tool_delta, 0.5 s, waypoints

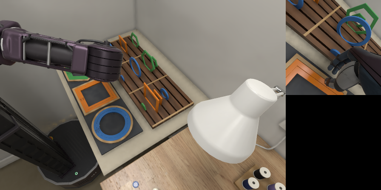R -167 641 553, -30 94 -16, 80 34 48, 15, tips 13 25 104, 20 54 105, 5 53 105, -8 34 55, -18 33 50. Base. Camera 1567, -1 82 58, 100 1 0

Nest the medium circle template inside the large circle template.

R513607367459498498501t500500500i500500500m500501500r500500500l500500500
